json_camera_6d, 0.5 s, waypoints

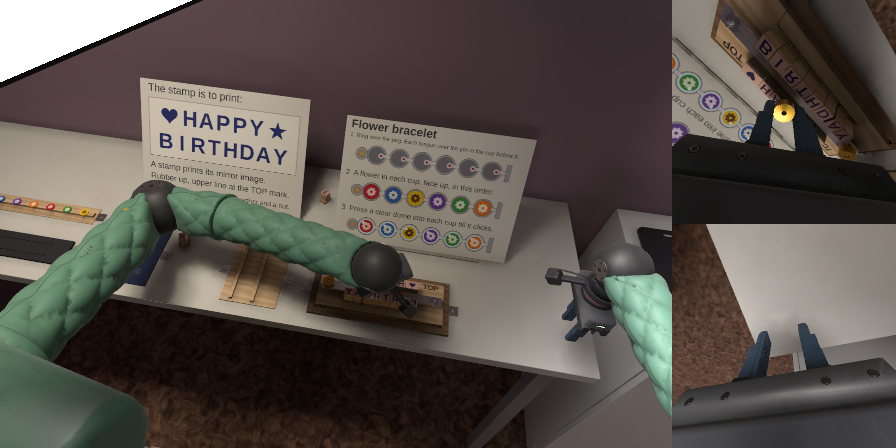R 477 207 943, -3 63 77, 17 -76 63, 36. L 108 125 1001, 18 24 96, -90 43 6, 25. Camera 1724, 3 -63 -78
{"right": {"position": [0.477, 0.207, 0.943], "rotation": [-0.985, -0.150, 0.083, 0.169, -0.760, 0.628], "gripper": 0.036}, "left": {"position": [0.108, 0.125, 1.001], "rotation": [0.393, 0.873, -0.288, -0.903, 0.426, 0.062], "gripper": 0.025}}

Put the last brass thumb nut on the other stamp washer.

{"right": {"position": [0.477, 0.207, 0.943], "rotation": [-0.985, -0.150, 0.083, 0.169, -0.760, 0.628], "gripper": 0.036}, "left": {"position": [0.193, 0.138, 0.995], "rotation": [0.769, 0.553, -0.322, -0.640, 0.669, -0.379], "gripper": 0.000}}
